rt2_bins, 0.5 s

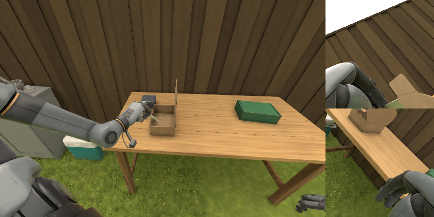R 456 -302 153, 3 4 -100, 70 71 5, 63, tips 17 7 124, 27 86 125, 6 86 125, -16 86 121. L 498 344 291, 76 1 -65, -65 0 -76, 0, tips 17 -41 122, 24 -52 124, 6 -54 123, -13 -49 119. Base. Head 30 36. Camera 124 43 664, 70 41 -59, 51 -86 0

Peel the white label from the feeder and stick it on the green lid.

0 128 128 128 128 128 128 89 128 128 128 128 128 128 128 128 128 128 128 128 128 128 128 128 128 128 255 128 128 128 128 128 128 128 128 128 128 128 128 31 134 99 128 128
